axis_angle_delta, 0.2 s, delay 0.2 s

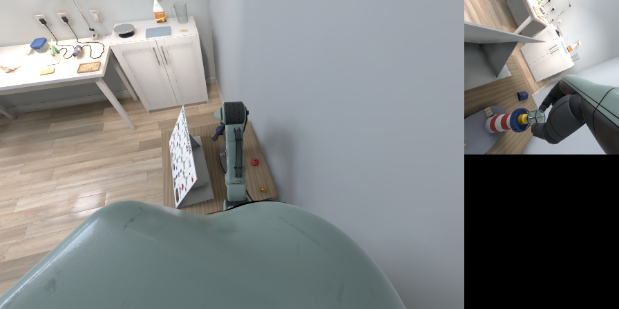R 512 352 1004, 32 -13 -94, 37 93 -1, 14, tips 20 34 149, 20 81 150, 8 54 76, -13 52 68. Base. Head 35 58. Camera 87 40 1609, 44 30 -85, 57 -82 0

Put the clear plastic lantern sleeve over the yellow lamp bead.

position: 0.0 0.0 -2.8; rotation: 0.72 -0.69 0.10 0.2; gripper: 0.0; thumb: 0.1 1.0 -0.2; index: 0.1 -0.9 -0.2; middle: 0.0 -0.1 0.1; ring: 0.0 0.0 0.0
base: 0.0 0.0 0.0
head: -0.1 0.0
